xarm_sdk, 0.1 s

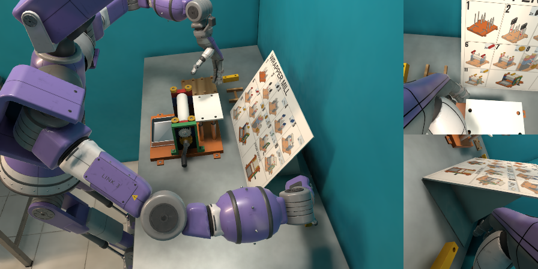R 651 -236 69, 52 2 -86, -3 100 0, 68, tips 15 -10 124, 15 104 124, 6 43 74, -10 40 66. L 424 222 207, -41 -58 -71, -71 -28 64, 96, tips 15 15 122, 21 -108 123, 4 -109 124, -12 -109 121. Base. Camera 366 -715 878, 2 70 -71, 99 -9 -7
right.set_servo_cartesian([650.7, -235.9, 68.9, 179.8, 31.1, -178.5])
right.set_gripper_position(605)
right.move_thumb(15.0, -9.7, 123.8)
right.move_index(15.4, 103.9, 124.4)
right.move_middle(6.4, 43.4, 74.1)
right.move_ring(-9.9, 40.2, 65.8)
left.set_servo_cartesian([424.4, 221.8, 206.8, 137.6, -17.1, -53.4])
left.set_gripper_position(850)
left.move_thumb(15.3, 14.6, 121.8)
left.move_index(21.2, -108.0, 123.3)
left.move_middle(4.4, -109.2, 124.2)
left.move_ring(-12.5, -109.2, 120.7)
base.move(0.0, 0.0, 0.0)

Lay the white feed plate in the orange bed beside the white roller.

right.move_thumb(15.0, -9.8, 124.1)
right.move_index(15.4, 103.9, 124.6)
right.move_middle(6.4, 43.4, 74.0)
right.move_ring(-9.8, 40.4, 65.0)
left.set_servo_cartesian([424.5, 239.4, 212.2, 124.2, -16.1, -41.2])
left.move_thumb(15.4, 14.9, 121.8)
left.move_index(21.1, -108.0, 123.3)
left.move_middle(4.4, -108.5, 123.6)
left.move_ring(-12.4, -109.4, 120.6)
base.move(-0.2, 0.1, 0.0)
